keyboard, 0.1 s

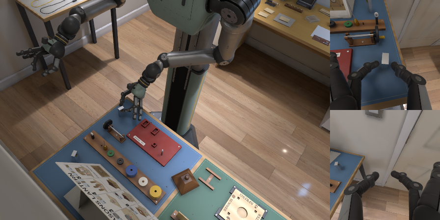R -467 775 763, -50 50 -71, -87 -22 45, 27, tips 0 -23 145, 23 103 129, 0 22 147, -23 103 129. L -114 985 754, -58 67 -46, -62 0 78, 26, tips 0 23 145, 23 -102 129, 0 -21 147, -23 -102 129. Base. Camera 1847, 8 79 60, 100 -9 0

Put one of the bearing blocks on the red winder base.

R> x1 L> a4 f6 s3
